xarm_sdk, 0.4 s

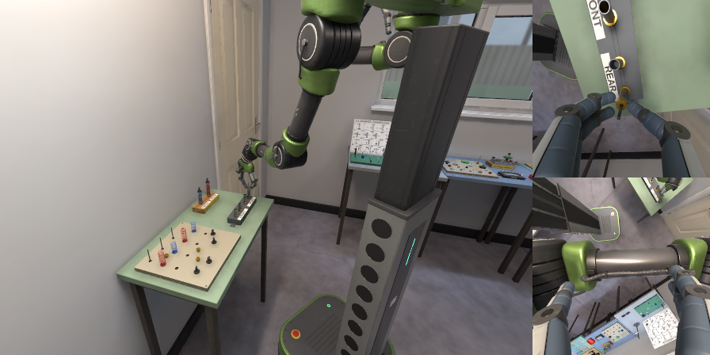R 249 -232 1642, 0 0 -100, 100 0 0, 126, tips 0 -75 146, 12 74 147, -12 74 147. L 599 107 924, -12 -4 -99, 95 30 -12, 16, tips 0 17 145, 12 -16 147, -12 -16 146. Base. Camera -365 775 1537, 70 -57 -43, -63 -78 2
right.set_servo_cartesian([249.4, -232.1, 1641.9, -179.9, 0.0, 90.0])
right.set_gripper_position(850)
right.move_thumb(0.0, -74.8, 145.6)
right.move_index(11.5, 73.6, 146.7)
right.move_middle(-11.5, 73.6, 146.7)
left.set_servo_cartesian([598.7, 107.0, 924.4, -173.0, 0.2, 107.5])
left.set_gripper_position(109)
left.move_thumb(0.0, 17.2, 145.3)
left.move_index(11.5, -16.2, 146.8)
left.move_middle(-11.5, -16.0, 146.4)
base.move(0.0, 0.0, 0.0)

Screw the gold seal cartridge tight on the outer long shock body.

right.set_servo_cartesian([249.4, -232.3, 1641.9, -179.9, 0.0, 90.0])
left.set_servo_cartesian([602.6, 107.4, 931.9, -173.2, 0.1, 164.0])
left.set_gripper_position(30)
left.move_thumb(0.0, 11.0, 145.4)
left.move_index(11.5, -10.2, 146.8)
left.move_middle(-11.5, -10.0, 146.5)
base.move(0.0, -0.1, 0.0)
